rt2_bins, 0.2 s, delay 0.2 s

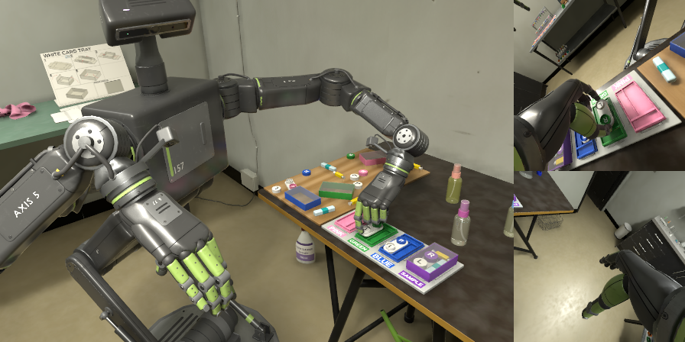R 380 -328 249, 0 0 -100, 100 0 0, 96, tips 15 -12 123, 21 106 124, 4 106 125, -13 107 122, -28 104 102. L 467 203 42, 0 0 -100, 42 91 0, 36, tips 15 -12 125, 15 -82 125, 6 -44 67, -10 -42 59, -21 -41 53. Base. Camera 709 -628 620, -51 74 -44, 84 53 -8

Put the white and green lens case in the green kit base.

0 128 128 128 128 128 128 0 128 128 128 128 128 128 128 128 128 128 128 128 128 128 128 128 129 128 128 128 128 198 128 128 128 128 128 128 128 128 128 128 128 128 128 128 128 128 128 128
